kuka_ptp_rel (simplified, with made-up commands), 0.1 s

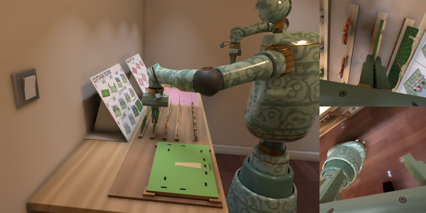R joints 31 121 -19 138 -92 89 -173, 284 -384 231, -1 0 -100, 0 -100 0, 110. L joints 82 52 -81 89 113 -104 -4, 523 321 65, 0 0 -100, 96 29 0, 2. Torso joints 317. Base. Camera 143 1210 461, 35 -88 -32, -92 -39 3

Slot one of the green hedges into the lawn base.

R: PTP_REL {A1 -0.12, A2 -0.04, A3 0.13, A4 -0.02, A5 -0.02, A6 0.03, A7 0.05}
L: PTP_REL {A1 1.62, A2 0.59, A3 0.07, A4 0.72, A5 2.00, A6 -1.92, A7 1.01}
L: GRIP(0.2)
